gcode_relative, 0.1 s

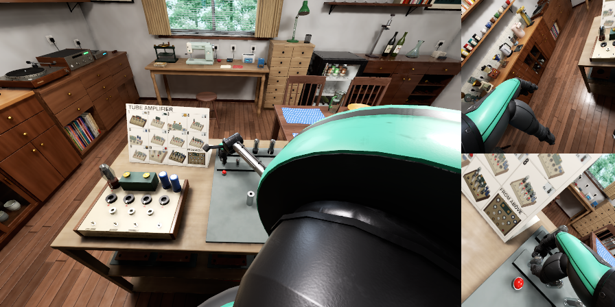R 486 -533 59, 1 -1 -100, 80 -59 1, 11, tips 15 33 123, 24 60 125, 6 59 125, -10 40 59, -21 39 53. L 311 413 494, 0 0 -100, -100 0 0, 96, tips 15 12 123, 21 -106 124, 4 -106 125, -13 -107 122, -28 -104 102. Base. Head -50 40. Camera 64 -65 659, 47 -58 -66, -77 -64 2

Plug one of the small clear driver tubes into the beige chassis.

T1 G91 G1 X-0.7 Y-0.5 Z7.2 A0.0 B0.0 C0.0 S0.0
